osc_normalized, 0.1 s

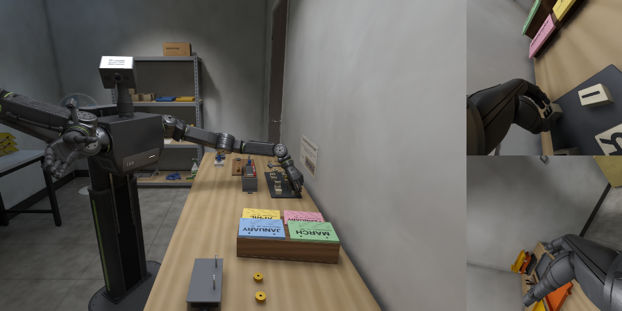R 436 -428 407, 99 -15 2, -13 -92 -38, 81, tips 13 -10 103, 18 89 104, 3 90 105, -11 90 102, -24 88 86. L 680 438 36, 20 22 -96, -75 66 0, 26, tips 13 -20 104, 20 -58 105, 5 -58 105, -8 -34 56, -18 -33 50. Base. Camera 1015 -708 566, -49 82 -29, 86 52 0

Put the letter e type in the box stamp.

[0.000, 0.000, 0.000, 0.000, 0.000, 0.000, -1.00, 0.000, 0.000, 0.000, 0.000, 0.000, 0.000, 0.000, 0.000, 0.000, 0.000, 0.000, 0.000, 0.000, 0.000, 0.000, 0.000, 0.000, 0.000, 0.000, 0.000, 0.000, 0.54, 0.001, -0.011, 0.000, 0.000, 0.008, 0.000, 0.000, 0.010, 0.000, 0.000, 0.000, 0.000, 0.000, 0.000, 0.000, 0.000, 0.000, 0.000]
